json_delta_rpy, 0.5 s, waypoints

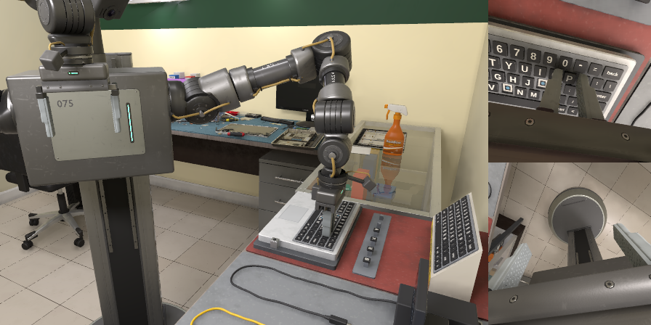R 317 2 1139, 0 0 -100, 0 -100 0, 110. L 343 535 847, 0 0 -100, 74 -68 0, 20. Base. Camera 1048 125 1304, -91 25 -33, 26 96 -1

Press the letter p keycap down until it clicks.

{"right": {"position": {"x": 0.5, "y": -0.8, "z": 0.3}, "rotation": {"roll": -0.1, "pitch": 0.1, "yaw": 0.0}}, "left": {"position": {"x": 0.3, "y": 0.3, "z": 3.9}, "rotation": {"roll": 0.1, "pitch": 0.0, "yaw": 0.1}}, "base": {"forward": -0.3, "left": 0.0, "turn_left": -0.1}}
